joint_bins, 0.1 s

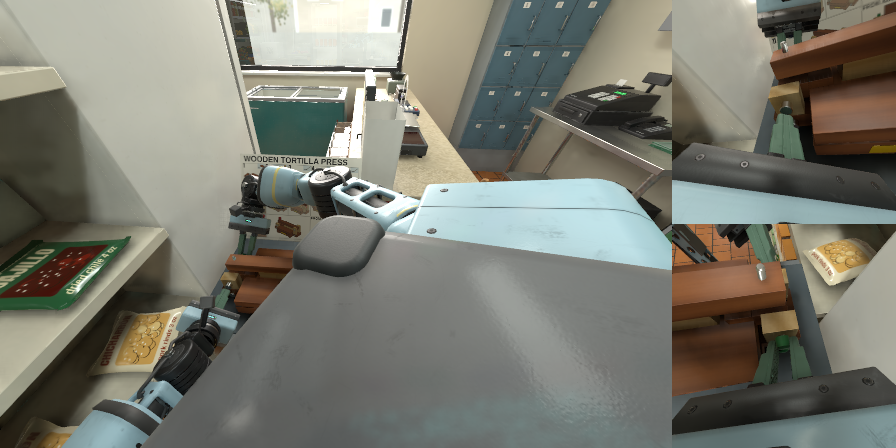R joints 86 39 -90 38 -50 85 -127, 553 -346 893, -13 65 -75, 91 39 17, 16. L joints 69 0 -93 74 -6 -25 -143, 501 -218 889, 55 -75 -37, -80 -34 -50, 0. Torso joints 490. Base. Head -62 41. Camera 89 -74 1421, 35 -66 -66, -88 -47 0

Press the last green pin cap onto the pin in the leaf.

128 127 128 126 128 129 127 1 128 131 128 132 127 127 128 0 128 128 128 128 128 128
